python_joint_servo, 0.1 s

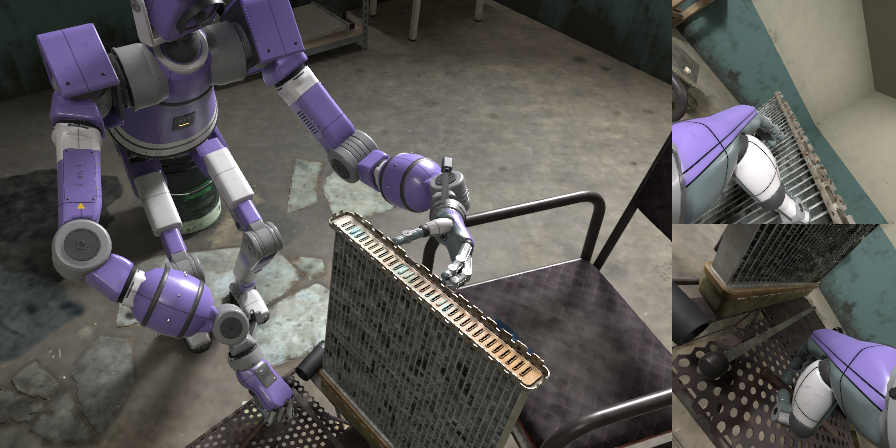R joints 98 26 -98 72 -159 41 -125, 634 -105 437, 10 -22 -97, 91 42 0, 1, tips 18 34 107, 19 55 109, 6 44 63, -10 42 56. L joints 76 20 0 74 97 -51 25, 719 161 820, 15 -98 11, -99 -15 0, 90, tips 15 6 124, 21 -100 125, 4 -100 125, -12 -100 121. Torso joints 178. Camera 1203 -295 1495, -63 38 -68, 52 85 -1
right.servo_j([1.715, 0.455, -1.715, 1.259, -2.777, 0.724, -2.182])
right.gripper.move(0.001)
right.move_thumb(0.018, 0.034, 0.107)
right.move_index(0.019, 0.055, 0.109)
right.move_middle(0.006, 0.044, 0.063)
right.move_ring(-0.010, 0.042, 0.056)
left.servo_j([1.320, 0.342, 0.005, 1.287, 1.691, -0.887, 0.434])
left.gripper.move(0.090)
left.move_thumb(0.015, 0.006, 0.124)
left.move_index(0.021, -0.100, 0.125)
left.move_middle(0.004, -0.100, 0.125)
left.move_ring(-0.012, -0.100, 0.121)
torso.move(0.178)

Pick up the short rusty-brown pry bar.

right.servo_j([1.783, 0.527, -1.696, 1.396, -2.685, 0.770, -2.208])
right.gripper.move(0.000)
right.move_thumb(0.020, 0.052, 0.094)
right.move_index(0.024, 0.032, 0.090)
right.move_ring(-0.010, 0.043, 0.055)
left.servo_j([1.320, 0.342, 0.005, 1.288, 1.690, -0.887, 0.435])
left.move_ring(-0.012, -0.101, 0.122)
